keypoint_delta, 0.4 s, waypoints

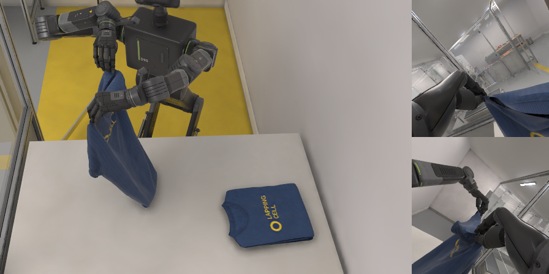R -254 1055 1197, 5 79 -61, 7 -61 -79, 1, tips 13 38 125, 21 52 126, 4 55 126, -11 44 120, -28 49 109. L -272 1054 967, -52 85 -10, 83 53 16, 0, tips 13 -46 123, 22 -50 126, 5 -49 124, -13 -47 122, -28 -49 109. Base. Camera 2465, 6 76 65, 100 -8 0

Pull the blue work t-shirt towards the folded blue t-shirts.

R499499502500498496499503503t506538481i497478490m501491495r500499499l500501500 L499498501500501499500501499t506471484i496520490m500508496r500500500l500500500 B544492397
